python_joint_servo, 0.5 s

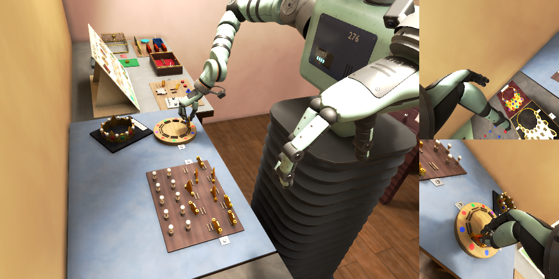R joints 22 79 -63 124 28 -56 96, 347 -328 56, 0 -2 -100, 100 0 0, 1, tips 13 32 105, 20 45 106, 5 45 106. L joints 85 104 -61 114 119 -85 60, 420 372 462, 0 0 -100, -100 0 0, 81, tips 13 10 103, 18 -89 104, 3 -90 105. Torso joints 387. Base. Camera 615 533 651, -31 -73 -61, -94 34 6
right.servo_j([0.376, 1.387, -1.096, 2.158, 0.486, -0.983, 1.674])
right.gripper.move(0.001)
right.move_thumb(0.013, 0.032, 0.105)
right.move_index(0.020, 0.045, 0.106)
right.move_middle(0.005, 0.045, 0.106)
left.servo_j([1.490, 1.819, -1.057, 1.997, 2.082, -1.489, 1.046])
left.gripper.move(0.081)
left.move_thumb(0.013, 0.010, 0.103)
left.move_index(0.018, -0.089, 0.104)
left.move_middle(0.003, -0.090, 0.105)
torso.move(0.387)
base.move(0.000, 0.000, 0.000)

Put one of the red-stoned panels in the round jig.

right.servo_j([0.375, 1.387, -1.095, 2.160, 0.485, -0.985, 1.676])
right.gripper.move(0.011)
right.move_thumb(0.013, 0.025, 0.105)
right.move_index(0.020, 0.052, 0.106)
right.move_middle(0.005, 0.052, 0.106)
